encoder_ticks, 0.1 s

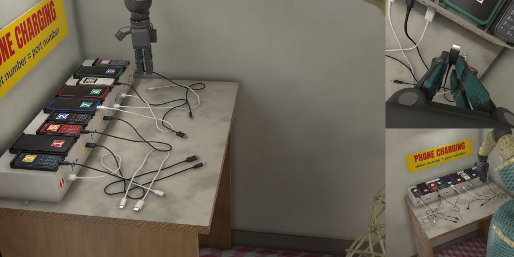R joints 129 19 -22 80 7 -47 -24, 781 -616 110, 0 -1 -100, -17 -99 1, 15. Torso joints 637. Base. Camera 825 929 802, -11 -85 -52, -99 15 -4
3516,2269,1795,2960,2129,1518,1779,15,637,0,0,2048

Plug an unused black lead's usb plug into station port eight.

3488,2266,1790,2951,2156,1535,1835,0,637,0,0,2048
